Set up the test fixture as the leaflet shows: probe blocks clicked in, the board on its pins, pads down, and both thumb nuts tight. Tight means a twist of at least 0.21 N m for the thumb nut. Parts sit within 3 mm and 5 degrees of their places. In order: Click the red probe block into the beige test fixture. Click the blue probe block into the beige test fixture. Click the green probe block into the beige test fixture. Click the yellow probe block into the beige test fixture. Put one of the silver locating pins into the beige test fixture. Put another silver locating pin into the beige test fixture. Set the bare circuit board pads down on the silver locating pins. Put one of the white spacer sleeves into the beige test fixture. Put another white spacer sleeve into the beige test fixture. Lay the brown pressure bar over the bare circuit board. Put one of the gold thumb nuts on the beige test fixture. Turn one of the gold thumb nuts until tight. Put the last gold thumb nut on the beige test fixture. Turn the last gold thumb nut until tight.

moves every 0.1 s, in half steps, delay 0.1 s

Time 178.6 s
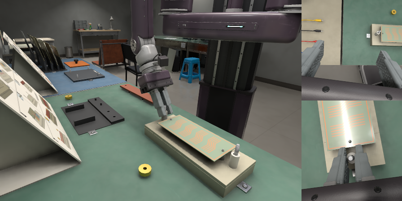C523 R515566378532584456419500442016e500449409 L599497318449582474453500588094e610396375

R500510502
R500510502
R500512502
R500516502
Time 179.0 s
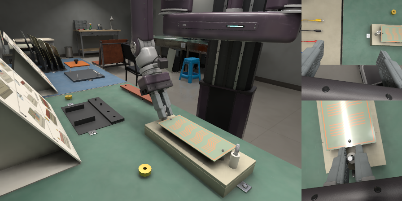C523 R515567378532583455419500442016e499450409 L599497319449582474453500588094e610396374

R498500502
hold
R500500500
hold
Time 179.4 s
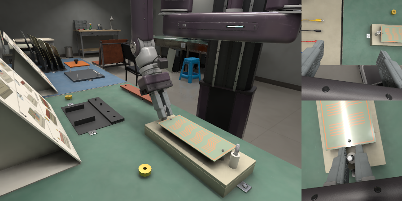C523 R515567378532584456419500442016e500450409 L599497318449582474453500588094e610396375

hold
hold
R500500502500500500540
R500500502500500500540
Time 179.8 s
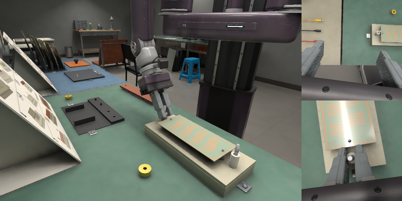C523 R515567378532584456419500442043e500450409 L599497318449582474453500588094e610396375

R500498502500500500540
R500498502500500500522
hold
hold
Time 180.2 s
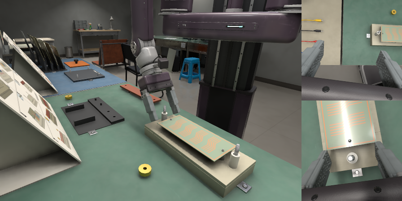C523 R515567378532584456419500442078e500450409 L599497318449582474453500588094e610396375

R498492500
R498476502
R498462504
R495456510
R484462523
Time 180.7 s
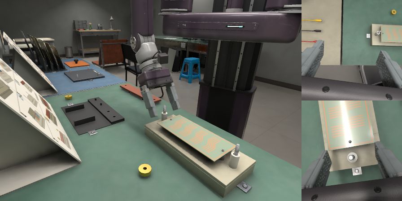C523 R515562379532584456419500442078e500443411 L599497318449582474453500588094e610396374

R465476543498498498500
R449494562496498496500
R436506575496498494500
R434512587496498494500
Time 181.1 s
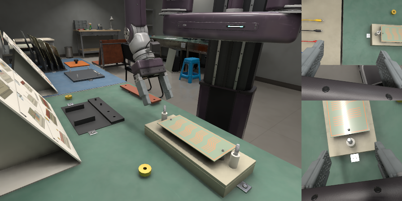C523 R507558389533582454419500441078e488442421 L599497318449582474453499588094e610396374

R443516595496498496500
R455516600496498496500
R472516608496498496500
R490516611496498496500
